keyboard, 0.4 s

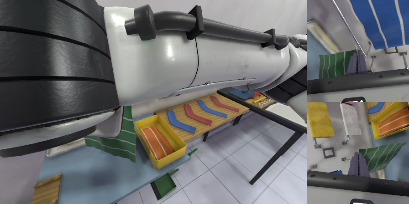R -83 145 276, -12 50 86, -11 85 -52, 2. L -275 144 320, -24 47 85, 12 -85 51, 2. Base. Head 0 32. Camera 575, 0 53 85, 100 0 0

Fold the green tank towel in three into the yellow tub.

R> d6 r1 w2 e1 x2 L> d7 w5 e1 x2
